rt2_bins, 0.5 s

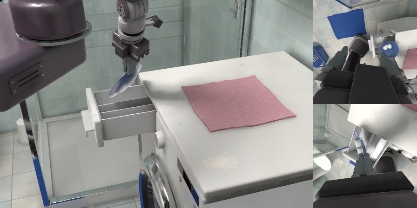R 435 -88 947, 25 27 -93, -14 -94 -31, 4. L 460 160 1129, 0 0 -100, 41 -91 0, 94. Camera -428 -673 1453, 74 43 -52, 49 -87 -3

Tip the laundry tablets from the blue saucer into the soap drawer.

0 131 148 129 84 131 142 255 128 128 128 128 128 128 0
